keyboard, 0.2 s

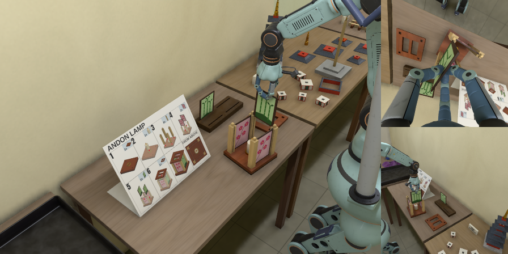R 279 820 1183, 1 100 2, -77 2 -64, 0, tips 0 -10 146, 5 4 145, -6 5 145. Base. Camera 1104, -1 63 77, 100 2 0

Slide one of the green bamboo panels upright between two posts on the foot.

> a1 f16 s2 l1 z3
